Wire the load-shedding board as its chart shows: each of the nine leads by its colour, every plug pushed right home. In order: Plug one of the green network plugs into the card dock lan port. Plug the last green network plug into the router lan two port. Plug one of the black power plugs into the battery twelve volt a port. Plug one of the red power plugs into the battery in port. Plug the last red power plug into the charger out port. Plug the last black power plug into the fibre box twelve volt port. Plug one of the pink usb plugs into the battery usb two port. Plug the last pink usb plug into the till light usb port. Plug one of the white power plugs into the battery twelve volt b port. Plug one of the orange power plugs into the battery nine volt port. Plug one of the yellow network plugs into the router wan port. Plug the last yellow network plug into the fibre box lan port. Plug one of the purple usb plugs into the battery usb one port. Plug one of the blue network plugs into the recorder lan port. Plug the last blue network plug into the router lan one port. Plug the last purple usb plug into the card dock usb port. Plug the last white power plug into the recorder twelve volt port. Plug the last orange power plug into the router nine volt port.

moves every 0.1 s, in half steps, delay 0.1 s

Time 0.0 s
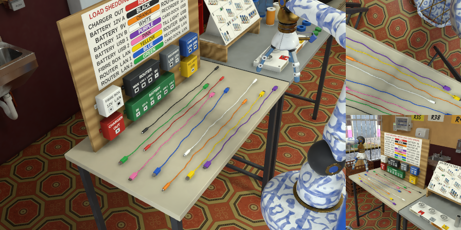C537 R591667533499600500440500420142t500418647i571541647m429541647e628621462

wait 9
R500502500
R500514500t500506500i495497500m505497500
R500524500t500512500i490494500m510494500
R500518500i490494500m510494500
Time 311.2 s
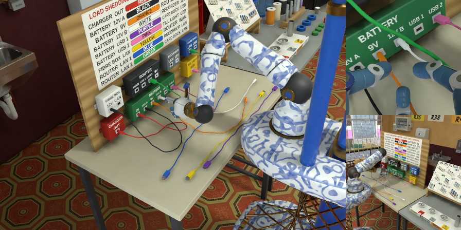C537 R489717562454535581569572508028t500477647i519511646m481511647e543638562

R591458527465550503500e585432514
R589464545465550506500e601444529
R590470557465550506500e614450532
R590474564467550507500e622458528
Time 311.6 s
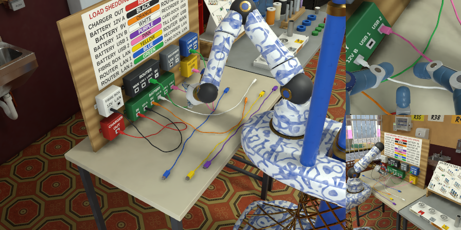C537 R510709566481556581562571466028t500478647i519511646m481511647e561621563

R592480571469552511500e629468523
R594488572469550514500e631480520
R598494570471550515500e632490515
R600500567472552517500e628502510
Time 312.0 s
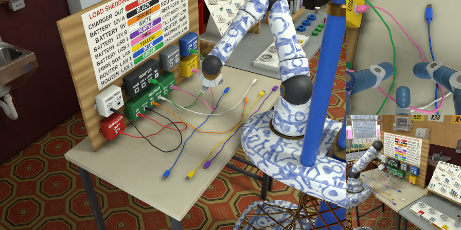C537 R530706580503574568537562431028t500478647i519511646m481511647e589614569

R601508559472552517500e621514507
R603516553474552518500e617520502
R603526546477550517500e609526496
R604532539479550517500e604532489
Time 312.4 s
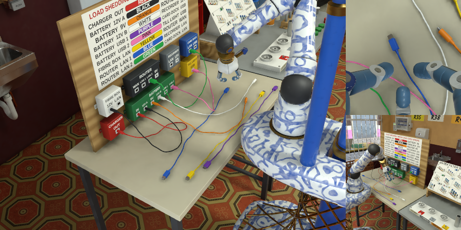C537 R553708593514587546498547412028t500478647i519511646m481511647e617617570

R603540533482550517500e598534484
R602548528482548517500e591538479
R589550523485540513500e576538483
R571550516489532511500
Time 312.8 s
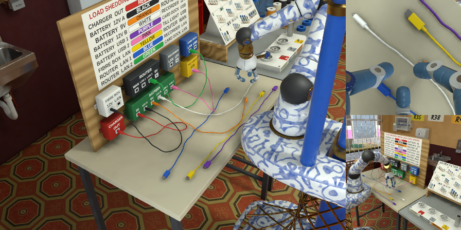C537 R576718600515595526459530414028t500478647i519511646m481511647e639625567

R544540508492522507500
R518524503
R504512501500502500500
hold
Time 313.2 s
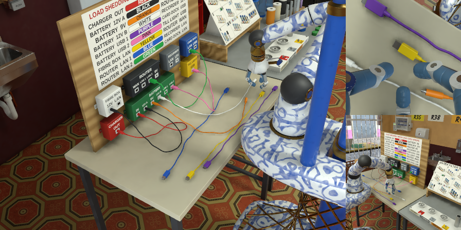C537 R587726602513598518444522420028t500478647i519511646m481511647e648630566

hold
hold
R500500500t500503500i498499500m503499500
R503504500t500504498i496497498m506497497
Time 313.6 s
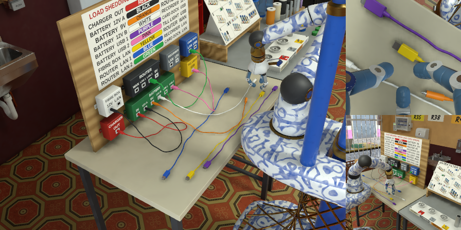C537 R587727602513597518444522420028t500478647i519511646m481511647e648630566

R503506500t500514494i483490492m518490491
R504506498t500501499i499499499m502499499
R504508498t500508497i490494495m510494495
R504508498t500493504i508504505m491505505
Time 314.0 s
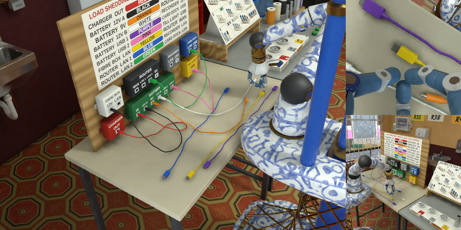C537 R588728601513597518444522420008t500486643i510506642m491505642e648630566

R504508498i506503504
R504508498
R504510498
R505510496
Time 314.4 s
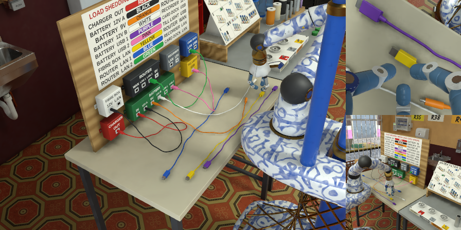C537 R589730601513597518444522420021t500481647i516509646m484509646e649631566

R505508496501498498500
R504508498
R504508498e508510503
R504508498e509510502
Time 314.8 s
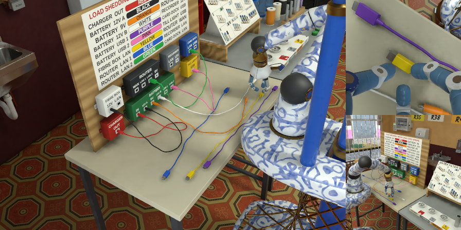C537 R590732600514597519445523420022t500481647i516509647m484509647e649632566

R504508498
R501510498
R500510500
R500508500
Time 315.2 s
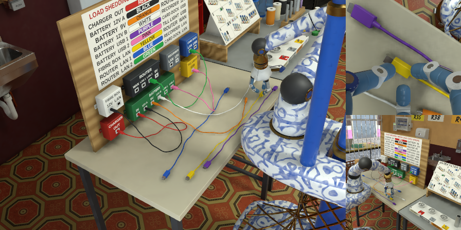C537 R590734600514597519444523420022t500481647i516509647m484509647e650633567

R500506500
R500506500
R499506502
R499504502
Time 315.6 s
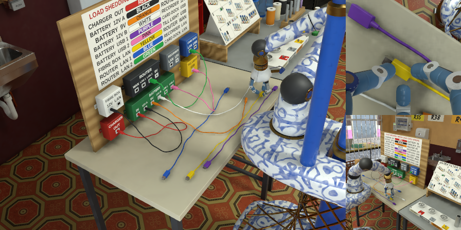C537 R590736600514597519445523420022t500481647i516509647m484509647e649634568

R499504502
R500504500
R500504500
R499504502
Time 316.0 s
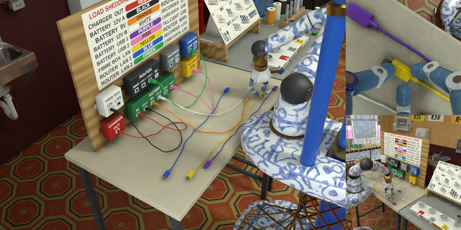C537 R590737600514597519445523420022t500481647i516509647m484509647e649635569

R499506502
R499506502
hold
R500498500
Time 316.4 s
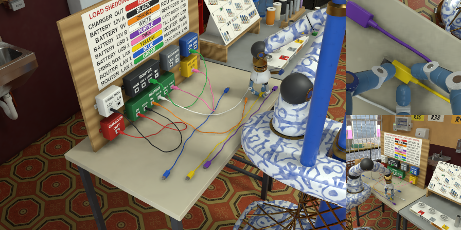C537 R590738601514597519445523420022t500481647i516509647m484509647e649635569

hold
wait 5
R500502503
R502504504503500500500
R504504505504500498500
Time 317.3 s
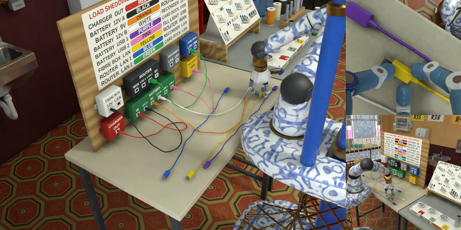C537 R590738601514597519445523420022t500481647i516509647m484509647e649635569

R504506505504500498500
R504508505505500496500
R504506505505500496500
R502508504
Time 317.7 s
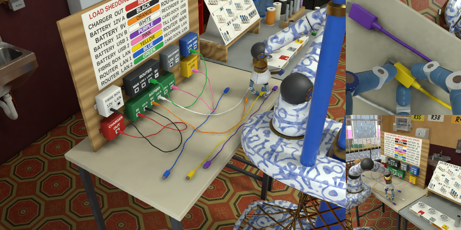C537 R591738602515596522445527421021t500483646i516509647m484509647e648635570

R502506501501500498500
R502506501t500496502
hold
Rt500495502
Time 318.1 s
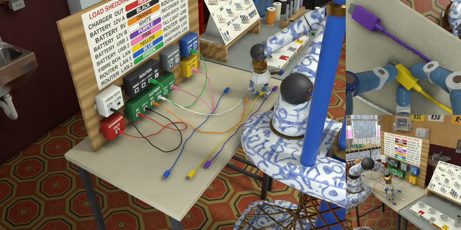C537 R591739603517596524445529422020t500483645i516509647m484509647e647634570

Rt500499502i498499500m502499500
R502506504t500502501i496498500m504498500
hold
R503506502501500498500t500502501i499500500m504497500
R502506501504500498500t500502501i500500499m502499500
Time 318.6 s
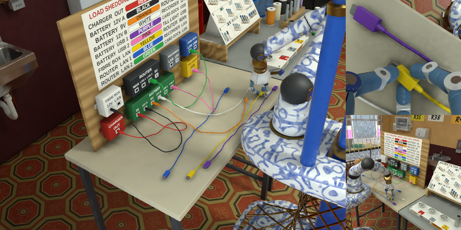C537 R591739603517596524445530422016t500486645i515508647m486508647e647634570

R500506500509500494500t500502501m500500499
R500506500513500490500t500503501m500500499
R500506497514500488500t500499501m502499499
R498504496513500490500t500501499i494497497m507496497
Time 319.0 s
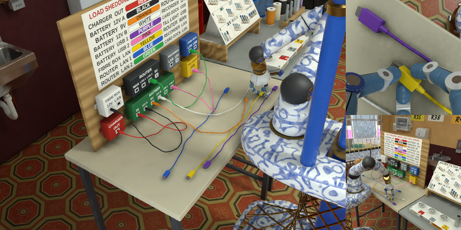C537 R592738603521593531447538424014t500489645i516509647m486508647e643633572

R500498497509500494500t500503498i491495496m510494496e487502510
R500490500t500503498m509495496
R502480501i493497497m508497497
R500476500t500502499i491497497m509498496
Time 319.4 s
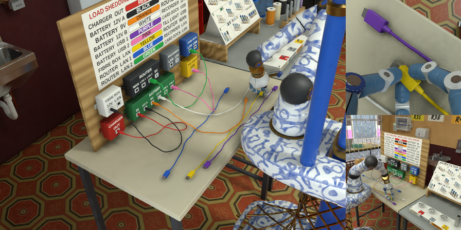C537 R591737603526589537449545427010t500490645i515507646m488505646e640632574

R500484500t500503499i490497496m510497495
Ri489496495m511496494
Rt500504498i488496494m513496493
Rt500504498i487495493m514495493
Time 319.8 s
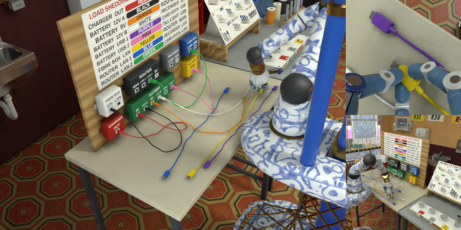C537 R592734603526589537449545427009t500491644i515506646m488505646e640629571

Ri486495493
Rm514495492
hold
Rm515496492
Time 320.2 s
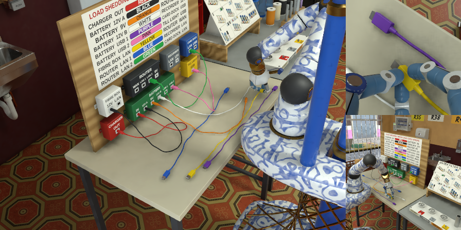C537 R591734603526589537449545427008t500492644i514506646m488505646e640630571

Ri485496493
hold
hold
R498480499496498502500t500504498i483495491m517496491
R496458495492496504500t500506497i482495490m518495490
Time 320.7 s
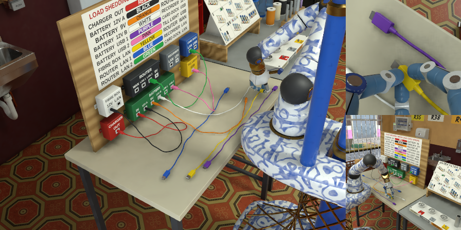C537 R591734603526589537449545427008t500492644i514506646m489504646e640630571

R489432489491490506500i481494490m519495489e523466447
R477414485490484507500e526470439
R460412477488480506500t500504498e516474452
R443422469492474504500i481495490e501482476
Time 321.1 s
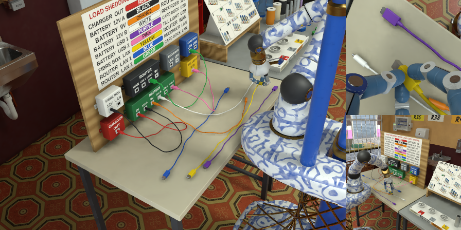C537 R588720601520592533453538421007t500493643i514506646m489505646e644622560

R426438461493468502500m520495489e486488499
R417454457494466501500i480495489e471490515
R410466456497466500500t500503498e455488526
R406476455499468502500e442486529
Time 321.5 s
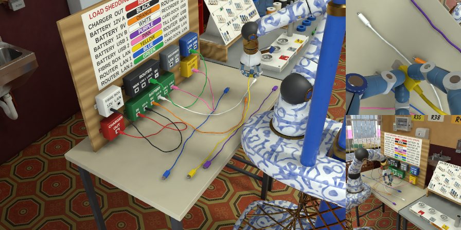C537 R573706592511594532471533410007t500493643i514506646m489505646e641619558

R401482455502468501500m520495488e431484528
R398484452504466501500t500503499e421482525
R395488450507466500500t500502499m521495488e411480517
R395492450509466502500e407480509
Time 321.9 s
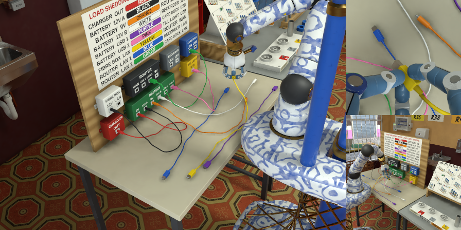C537 R551702583503594535494535407007t500493643i514506646m489505646e626615564

R396494448510466500500e408480502
R399496448512464501500e407484497
R399496445512464504500m521496488e412488490
R400496443514464505500t500501500i479495489e416494488
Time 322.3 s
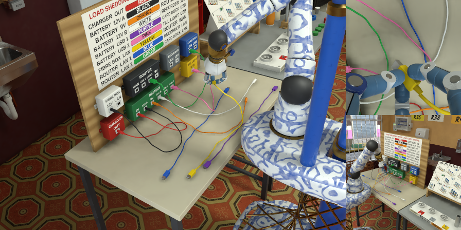C537 R529700572494590542518542411007t500493643i514506646m489505646e605610564

R398494442515462507500e416498488
R398494442514462508500i480496489e419502488
R397494447514462508500e424508490
R395492453514462511500i479496489e429516494
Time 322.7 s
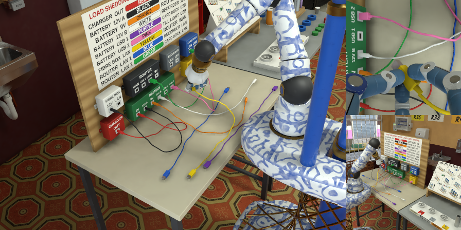C537 R506699560478585548539552424007t500493643i514506646m489505646e586609561

R394492464514462511500e437522500
R397492474513464510500t500501500
R410494486508470509500
R424496494507474508500
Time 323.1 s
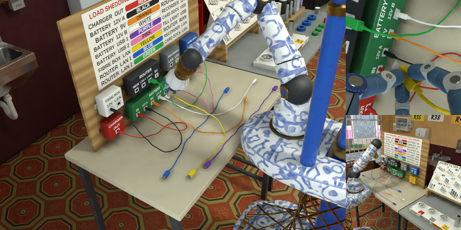C537 R483697551461579548555562443007t500493643i514506646m489505646e571614561

R442496501505480506500
R452498501505484506500t501500500
R459498504504486505500
R464498505502488504500m522497488e486518512
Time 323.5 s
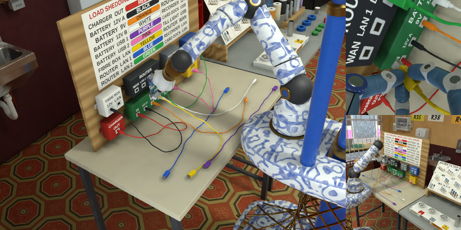C537 R468696551451575544560566455007t500493644i514506646m489505646e564618562

R474498505502492504500
R482498501502494504500
hold
R497500500t500499501
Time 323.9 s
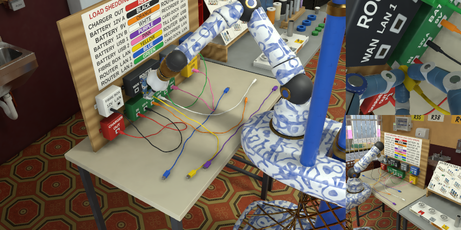C537 R462695551446573542562568460007t500493644i514506646m489505646e562621563

hold
hold
R494500505504502505500
R487502510504504511500
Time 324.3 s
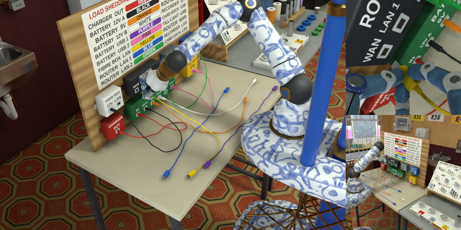C537 R462695551446573541561568460007t500492644i514506646m489505646e562621563

R484504511505504514500i479497488
R486504512506504512500
R488500509504504508500
R490500507
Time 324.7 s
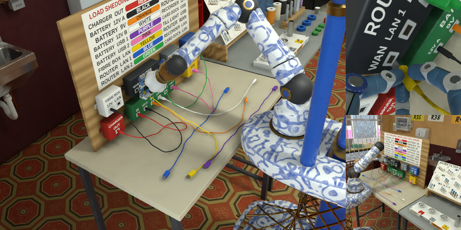C537 R458696554441566546554575461007t500492644i514506645m489505646e560622563

R492500507
R494500505
R495500504
R498500503
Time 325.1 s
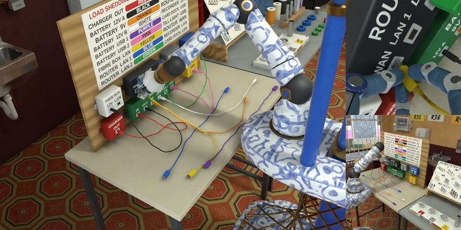C537 R456696555440565547553576461008t500492644i514507645m489505646e559623563

hold
hold
hold
R499500502507500508500
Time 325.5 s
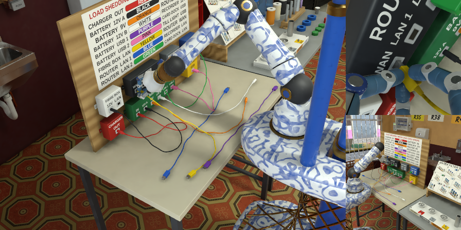C537 R456696555440565547553576461008t500492644i514507645m489505646e559623563

R499500504511500516500
R499500504514500521500
R499500504516500522500
R495502506516500522500t500507495i484490491m517490490
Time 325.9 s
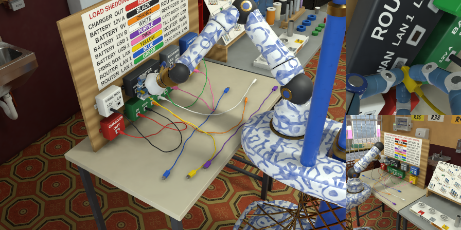C537 R456695555433554551544584468009t500492645i514508645m489507646e558622562

R494502508514502521500
R494500508510502513500
R495500506t500503498i483494492m517494490
R495500506
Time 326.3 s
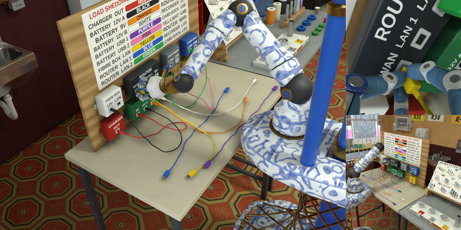C537 R456695556428542555534591475005t500495642i514505645m489503645e555624562

R499500502500500500500
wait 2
Ri483495491
Rm518495490
hold
R496500505
R492500507
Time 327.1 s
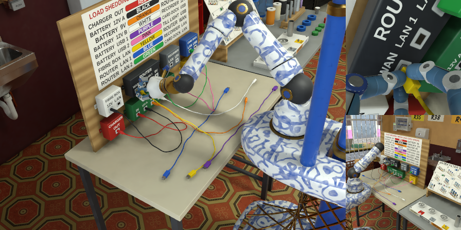C537 R456695556428542555534591475005t500495642i514504645m489503645e555624562

R491500508
R490500510i483496492
R490500510500500503500
Rm518495490
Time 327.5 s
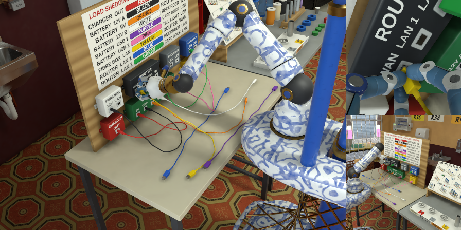C537 R455695556428542555534591475005t500496642i514505644m489503645e555625562

Rt500502499
hold
R499502502500500500500i482496491
hold
Rm518496490
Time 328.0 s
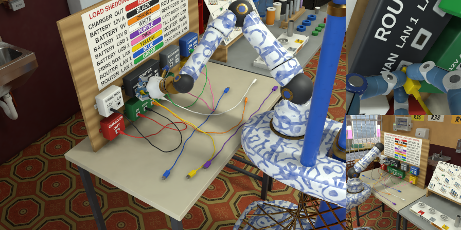C537 R455695556427541555533591475005t500495642i514505645m489503645e555625562

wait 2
R500500500
Rm519496490
R499500502
hold
